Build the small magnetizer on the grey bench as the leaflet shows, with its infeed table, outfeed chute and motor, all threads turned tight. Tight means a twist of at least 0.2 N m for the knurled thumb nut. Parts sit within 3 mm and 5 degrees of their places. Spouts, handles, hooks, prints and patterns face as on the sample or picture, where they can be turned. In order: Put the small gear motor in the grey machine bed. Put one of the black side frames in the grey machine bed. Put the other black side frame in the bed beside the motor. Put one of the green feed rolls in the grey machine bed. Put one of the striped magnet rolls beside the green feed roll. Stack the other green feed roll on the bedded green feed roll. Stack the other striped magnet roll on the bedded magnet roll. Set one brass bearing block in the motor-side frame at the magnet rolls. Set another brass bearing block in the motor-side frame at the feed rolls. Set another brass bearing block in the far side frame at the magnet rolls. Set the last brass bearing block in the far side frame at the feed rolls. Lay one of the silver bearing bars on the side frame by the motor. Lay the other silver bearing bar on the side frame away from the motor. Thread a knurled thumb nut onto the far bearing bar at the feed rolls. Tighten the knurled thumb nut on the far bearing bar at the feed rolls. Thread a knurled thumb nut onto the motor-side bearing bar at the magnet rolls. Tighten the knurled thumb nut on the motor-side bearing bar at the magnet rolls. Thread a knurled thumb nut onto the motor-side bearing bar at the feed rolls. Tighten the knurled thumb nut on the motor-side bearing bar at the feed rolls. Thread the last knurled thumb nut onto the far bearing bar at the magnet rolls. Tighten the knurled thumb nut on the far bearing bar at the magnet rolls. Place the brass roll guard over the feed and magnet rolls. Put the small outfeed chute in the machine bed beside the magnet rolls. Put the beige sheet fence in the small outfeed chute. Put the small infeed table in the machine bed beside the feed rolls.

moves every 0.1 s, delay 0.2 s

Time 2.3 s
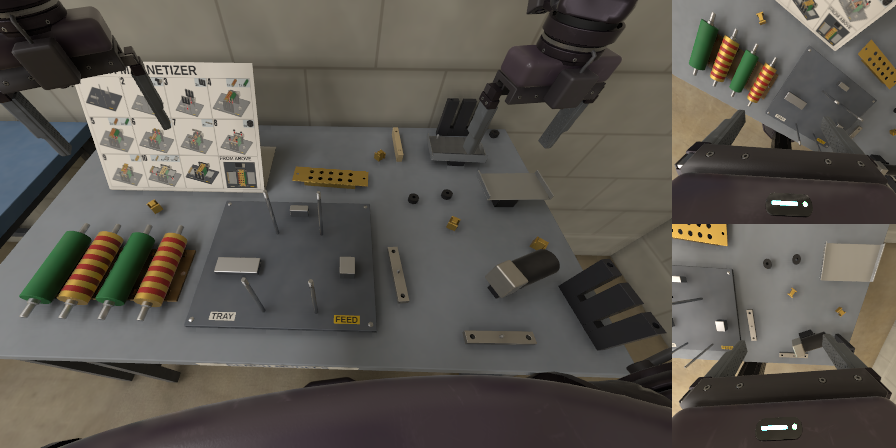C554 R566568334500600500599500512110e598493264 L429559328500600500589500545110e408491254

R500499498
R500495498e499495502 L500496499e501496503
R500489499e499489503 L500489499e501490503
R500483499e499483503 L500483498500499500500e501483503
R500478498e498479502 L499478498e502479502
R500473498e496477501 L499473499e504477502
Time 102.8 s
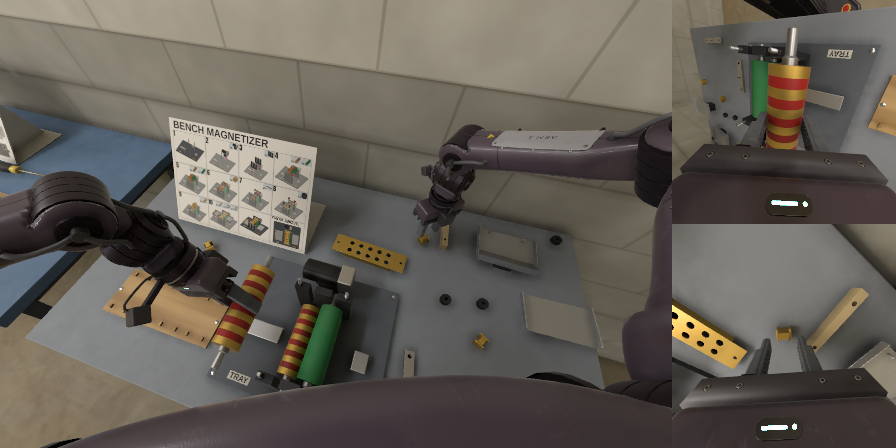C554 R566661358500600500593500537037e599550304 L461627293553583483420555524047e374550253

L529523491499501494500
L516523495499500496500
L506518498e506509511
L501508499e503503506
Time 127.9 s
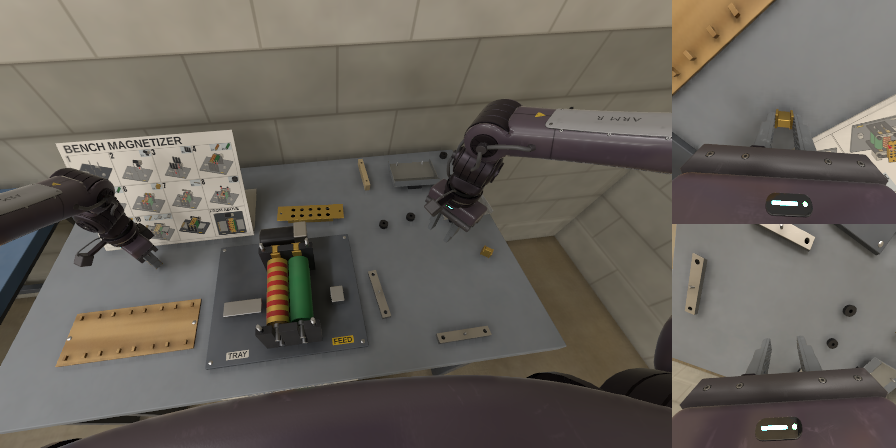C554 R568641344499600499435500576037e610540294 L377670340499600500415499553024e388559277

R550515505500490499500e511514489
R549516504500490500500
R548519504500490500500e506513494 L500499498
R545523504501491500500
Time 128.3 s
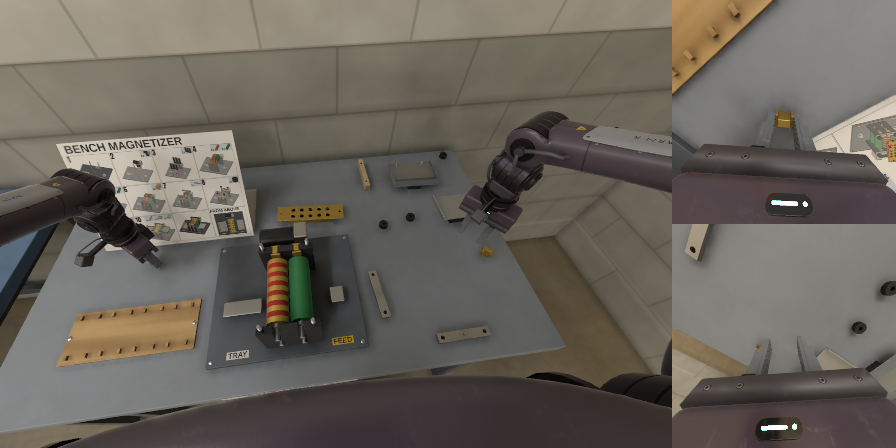C554 R590648347500600499424500565037e617546286 L377671340499600500415499553024e388560277

R535524502501493500500
R521522501501495500500
R510516500
hold
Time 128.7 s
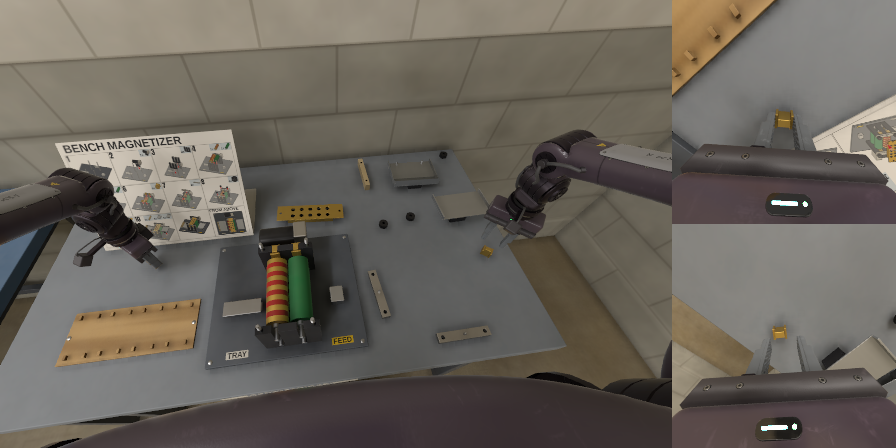C554 R607658348499600500417499555037e619551284 L377670340499600500415499553024e387559277

hold
R499499499
hold
hold
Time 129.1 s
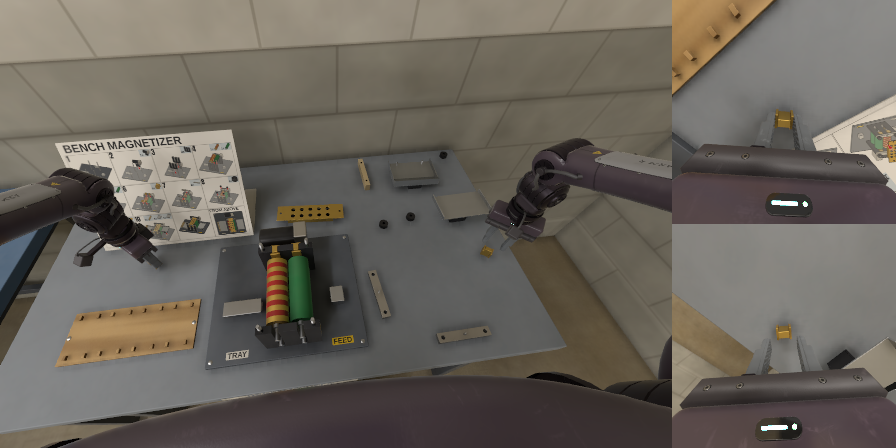C554 R609661348499600500416499554037e618552285 L377670340499600500415499553024e388559277

hold
hold
hold
R498498499
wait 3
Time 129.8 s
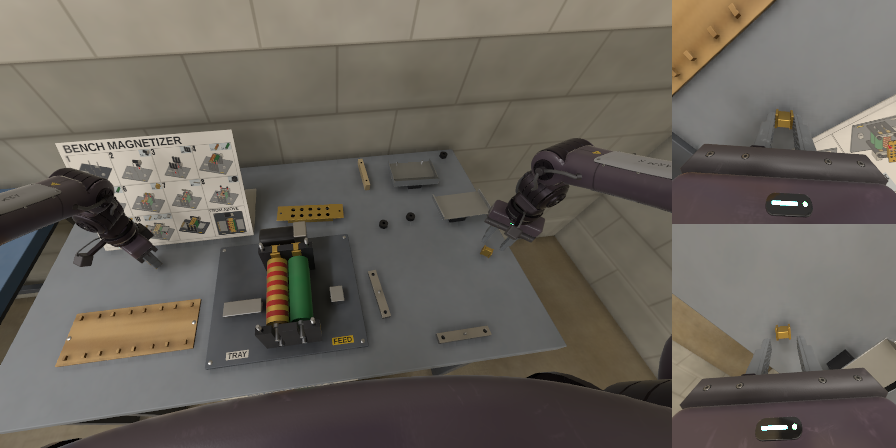C554 R609661349499600500416499554037e618552285 L377670340499600500415499553024e388559277

L500488499
L502476498500501500500
L512467493500504499500
L523464486500507500500
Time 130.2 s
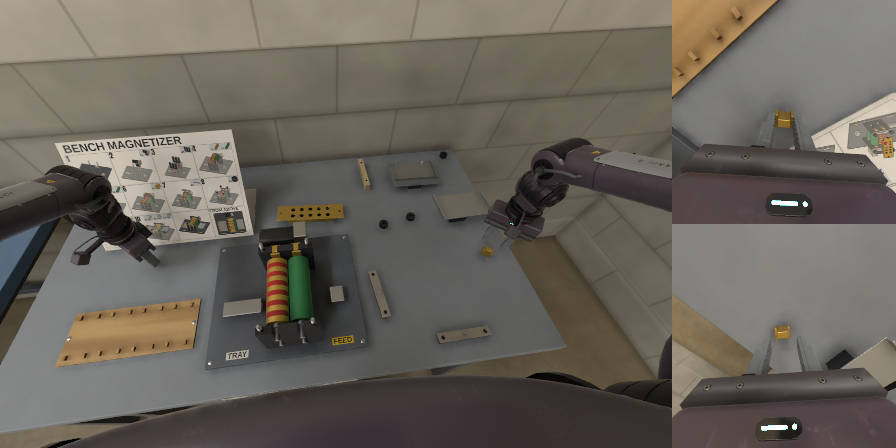C554 R609661349499600500416499555037e618552285 L377667340499600500416499553024e387558276

L533466481500509500500
L540470478500511500500
L543473477499512500500
L544476477499512499500
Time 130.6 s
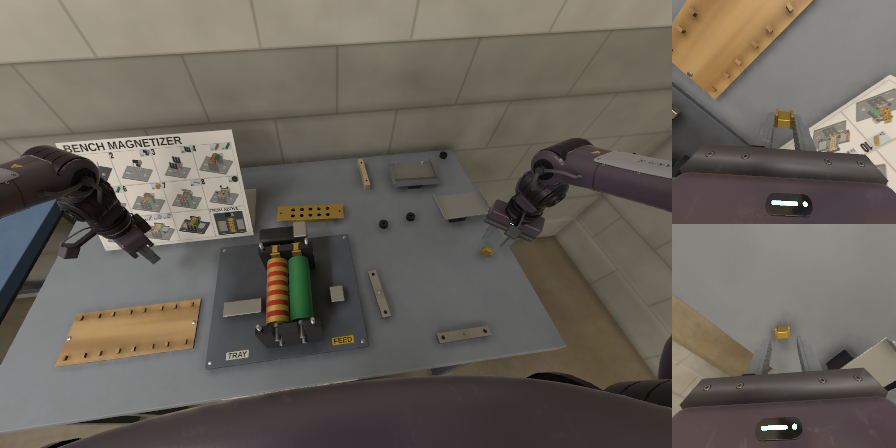C554 R609661349499600500416499555037e618552285 L388652334499600501422499563024e381549268

L544477476499512499500
L544478476500512500500
L545479476500512500500
L545480475499511499500
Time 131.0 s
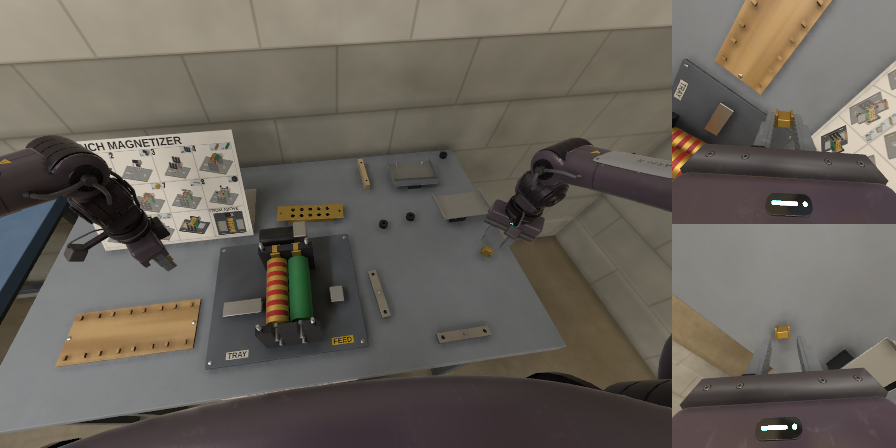C554 R609661349499600500416499555037e618552285 L407641324499600501435499576024e378545262

L546482475499511499500e506489509
L546482476500512500500e508488513
L546483475500512500500e512484517
L546484474499511499500e517477520
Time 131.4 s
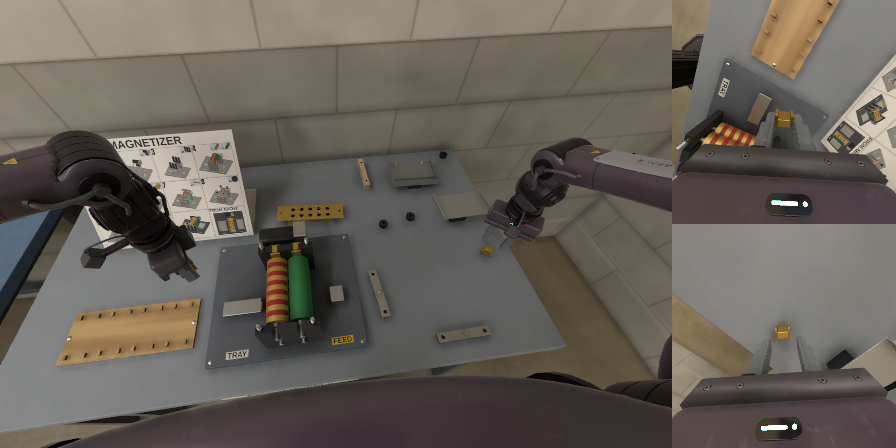C554 R609661349499600500416499555037e618552285 L428633314500600501450499586024e378542262

L546484474499511499500e520478522
L546486474500512500500e521483524
L547490473500512500500
L545496472499512499500
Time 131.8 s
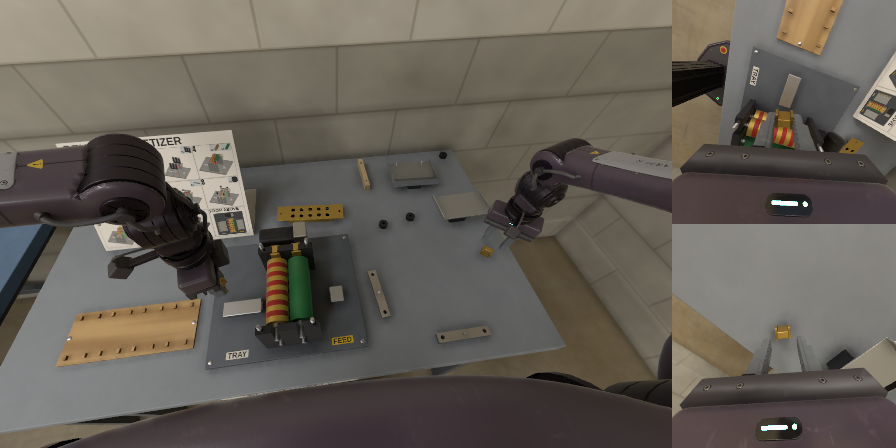C554 R608661349499600500416499555037e618552285 L448626303500600500466500594024e385533270

L541508472499511499500
L533520475500510499500
L521524484500506499500
L508523492500503499500
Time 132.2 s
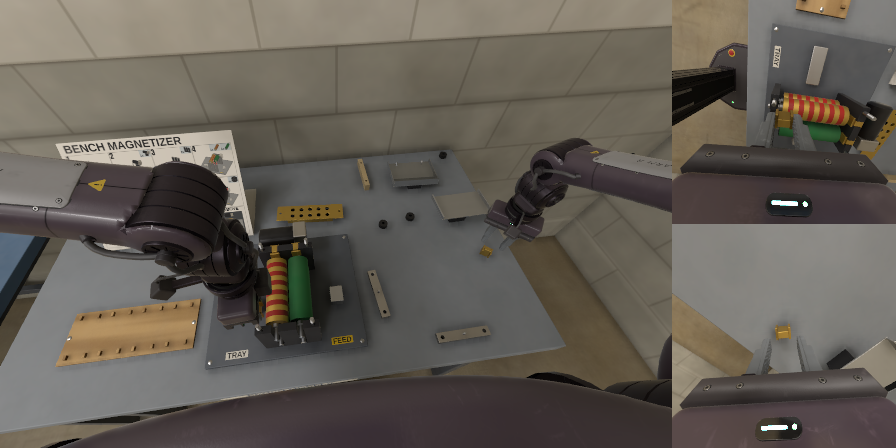C554 R608661349499600500416499555037e618552285 L467627291500600500483500599024e397530283

L501514496
hold
L499499499
hold
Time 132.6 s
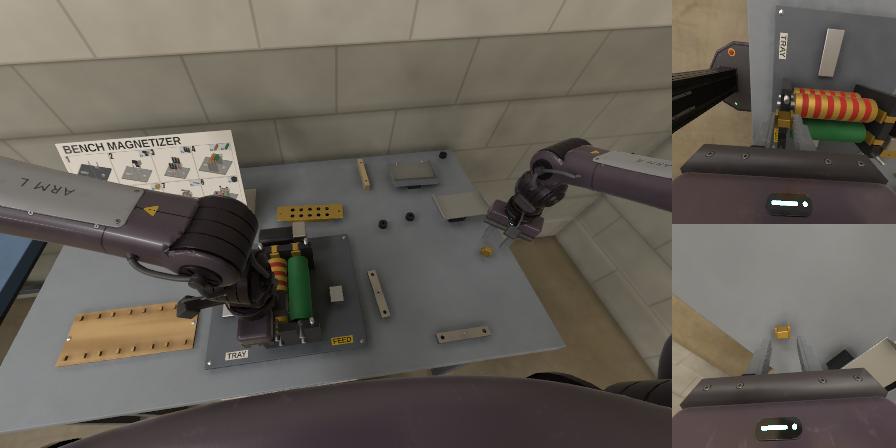C554 R608661349499600500416499554037e618552285 L471635288501600500488500599024e404536290

hold
hold
hold
L498500500
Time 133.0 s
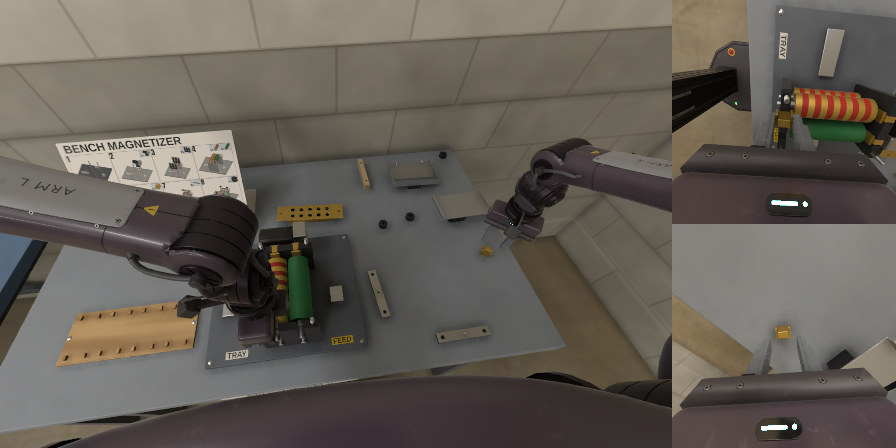C554 R608661349499600500416499555037e618552285 L471635288501600500488500599024e404536290

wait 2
L499499498
hold
L499501499
L499504499500499500500
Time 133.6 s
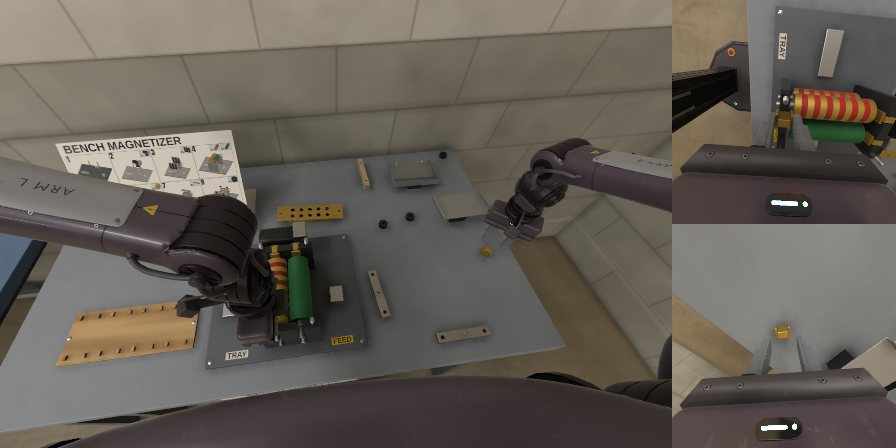C554 R608661349499600500416499554037e618552285 L471635288501600500488500599024e403536290

L499506498
L499507498
L500505499
L499502499
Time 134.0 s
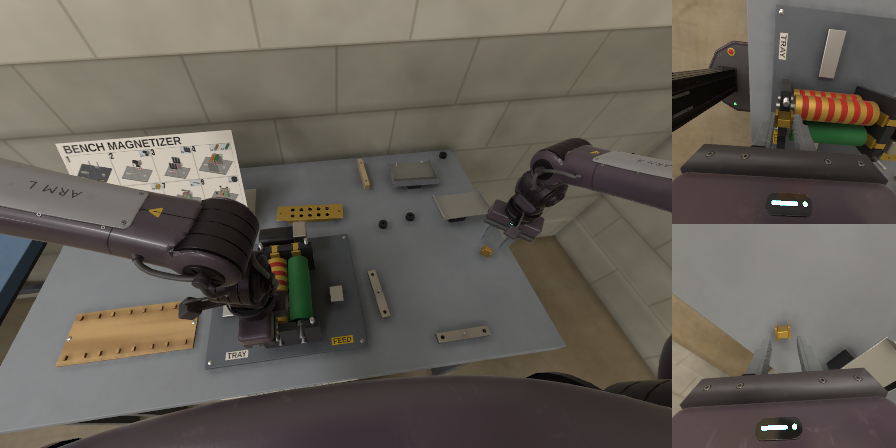C554 R608661349499600500416499555037e618552285 L471637288500600500487500599024e404537290

hold
hold
L499506499e503501502
L499513499
L499514499
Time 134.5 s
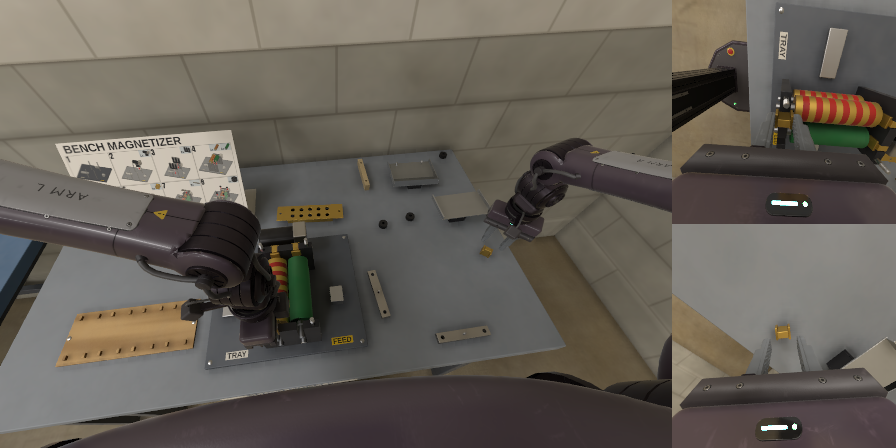C554 R608661349499600500416499555037e618552285 L471639288501600500487500599024e404538291

L499511498
hold
L499501498
hold
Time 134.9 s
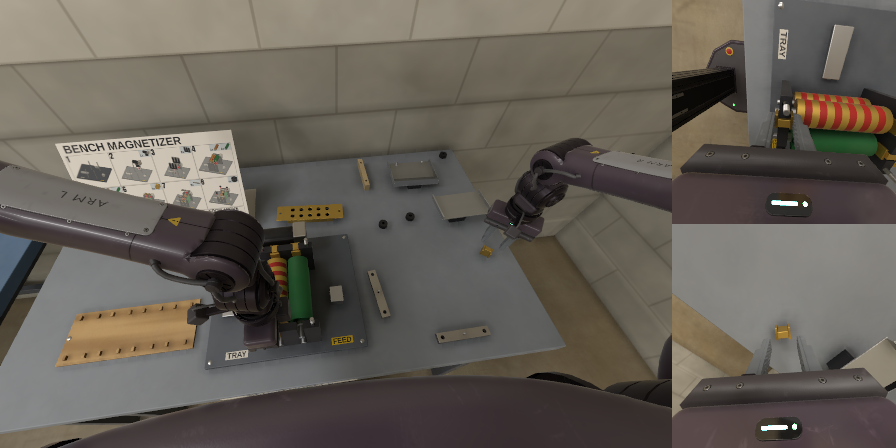C554 R608661349499600500416499555037e618552285 L471644288501600500487500599024e405541292

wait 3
L499500499500500500510
L499500499500500500508
hold
hold
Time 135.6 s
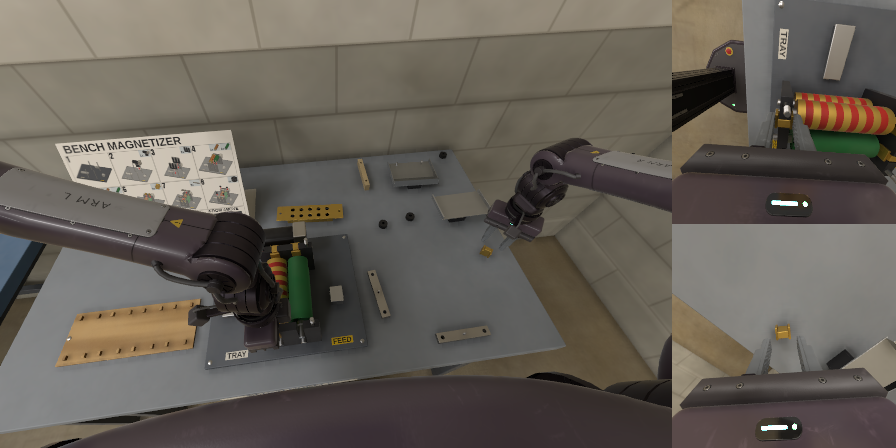C554 R608661349499600500416499555037e618552285 L471645288501600500487500599024e405541292

R499504498 L499494499
R499514498 L499485499
R499519497499500499500 L496475500
R499518497 L491468502
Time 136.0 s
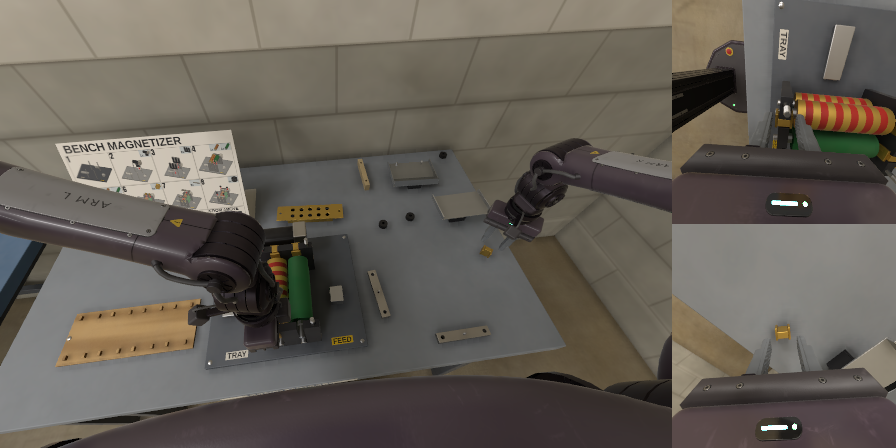C554 R608662349499600500416499554037e618553285 L471644288500600500487500599032e405540292

R498512498500500500495 L479470504
R499504499501500500500 L465479506
R499499499 L455491508
L451503508e467506462
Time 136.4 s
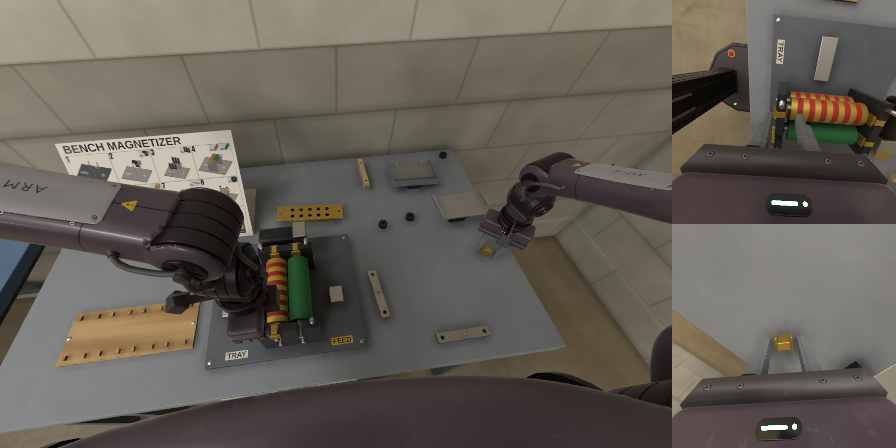C554 R608670348500600499416501554037e615556288 L468633289501600500487500599032e398533285

R499499499500500500495 L451512507e471509463
L452516506
R500499499500500500495 L452517504
L452519502
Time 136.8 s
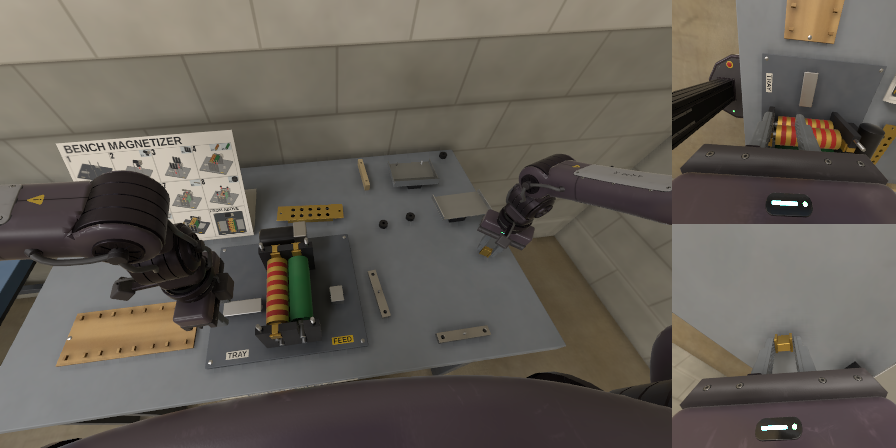C554 R608670348500600500416500555027e616556288 L446632293501600500487501599032e382535268

L453520501
L454520501501500501500
R500499499500500500495 L460517500
L471512500e495512483
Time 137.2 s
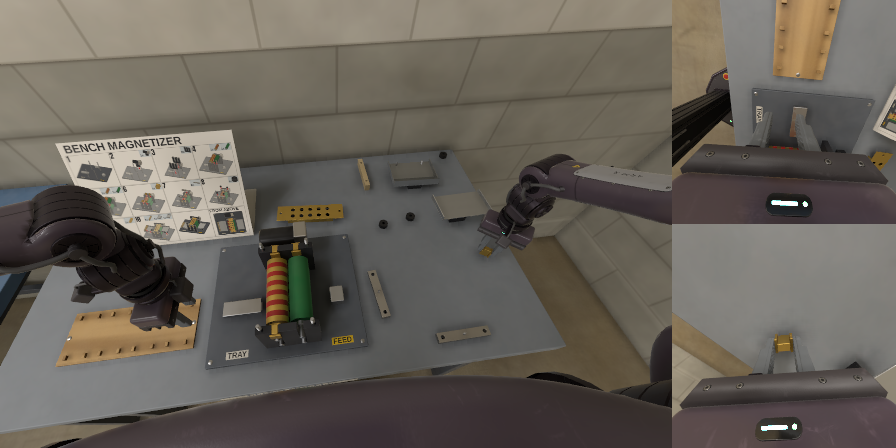C554 R608670348500600500416500555025e616556288 L425640295501600500487501599032e373543250

L482507500e498509491
hold
hold
hold
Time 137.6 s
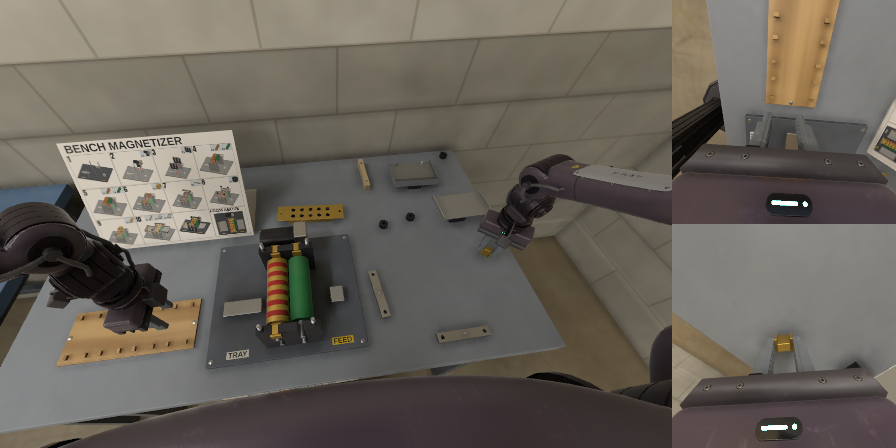C554 R608670348500600499416500555025e616556289 L412647296500600500487500599032e371549241

hold
hold
R499488499
R497478498
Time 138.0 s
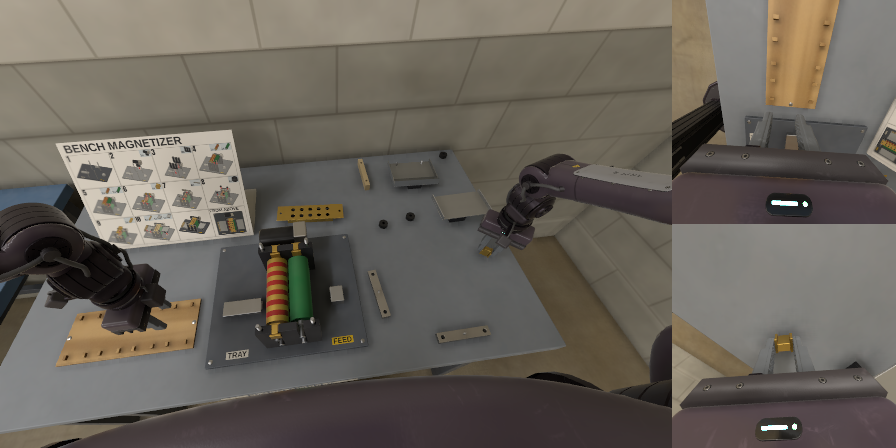C554 R608670348500600499416500555025e616556288 L412646296500600500487500599032e371549241

R489470493500502500500
R478467488500505500500
R468469484500507500500
R461474481500508500500e503491495 L499500499e501499502
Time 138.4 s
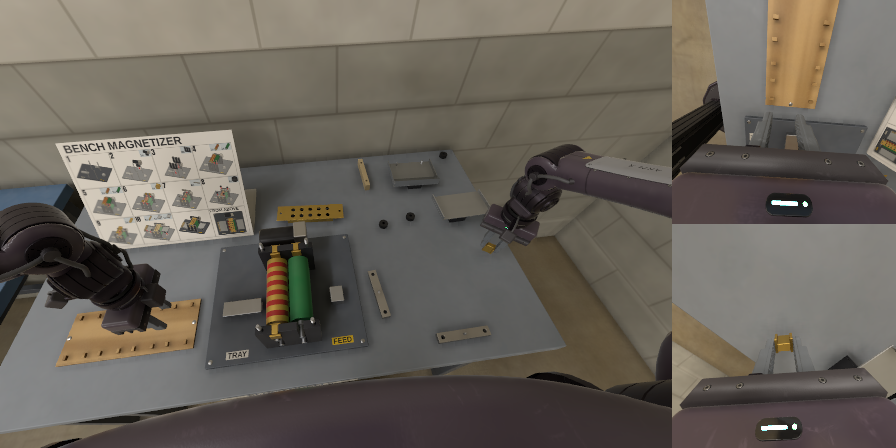C554 R607664348500600500416500555025e618553285 L412646296500600500487500599032e371549241

R457478479499509500500 Le501499504
R455480478499509500500
R455481478500509500500
R455482478500509500500
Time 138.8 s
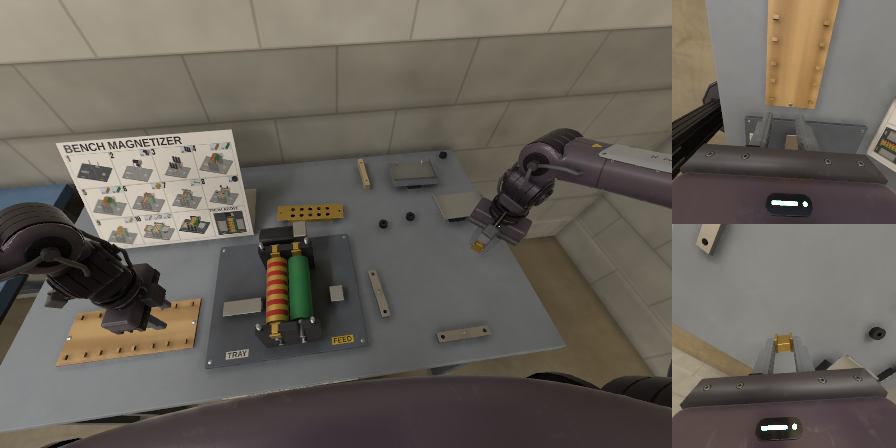C554 R590650340500600500424500565025e621549281 L412646296500600500487500599032e371549241

R455483478500509500500
R455484478500509500500
R455484478499510500500
R454485478499510501500e482492522
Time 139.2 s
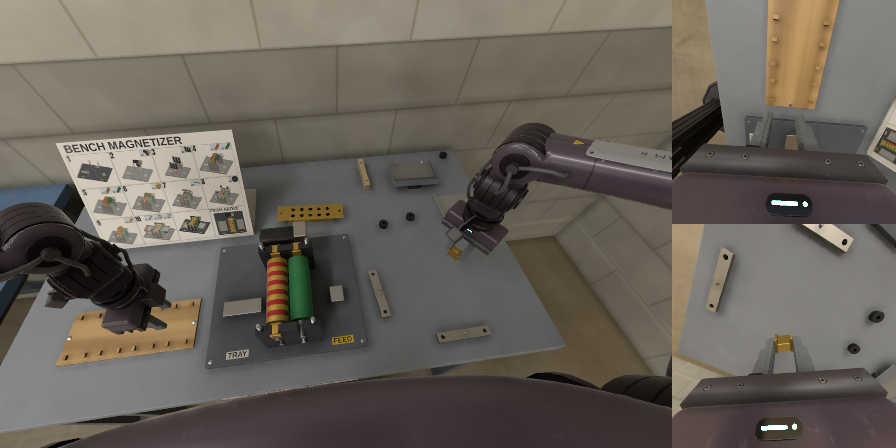C554 R570643331500600500434500575025e620548283 L412646296500600500487500599032e371549241

R454486478500509501500e478486524
R454485477500509500500e472478527
R455486477500509500500e467476527
R455487477500509500500e465481526
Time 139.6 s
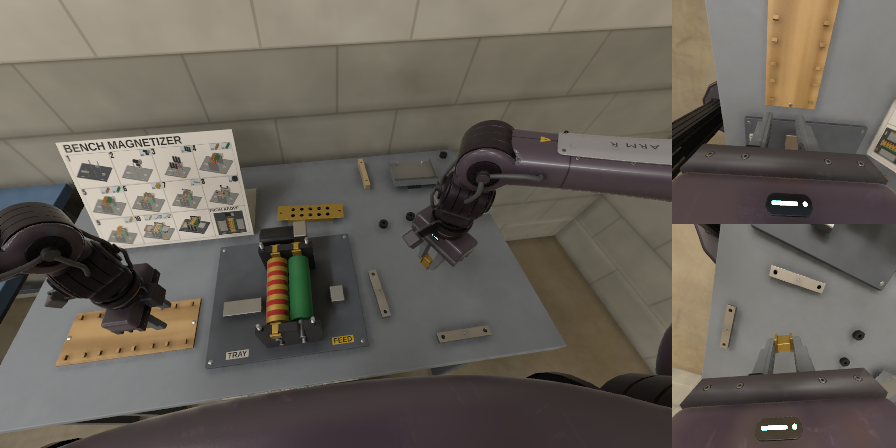C554 R550636321500600500445500584025e613544292 L412646296500600500487500599032e371549241

R454487478500509501500e459481524
R455487478500509501500e456483522
R456488477499510500500e457489520
R455488477499510500500e453487517
